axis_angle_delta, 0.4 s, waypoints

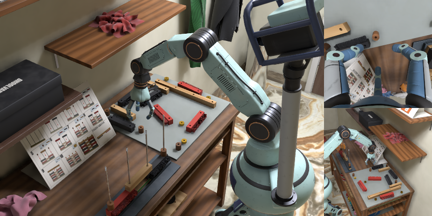R 505 -239 133, 7 11 -99, -30 95 8, 74, tips 0 -46 146, 39 22 146, -39 23 146. Base. Camera 220 1181 1289, 10 -78 -61, -99 -12 -1

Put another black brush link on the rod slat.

position: 7.5 -6.8 -5.0; rotation: -0.33 0.13 0.94 20.0; gripper: 7.5; thumb: 0.0 0.0 0.0; index: 0.0 0.0 0.0; middle: 0.0 0.0 0.0
base: 0.0 0.0 0.0
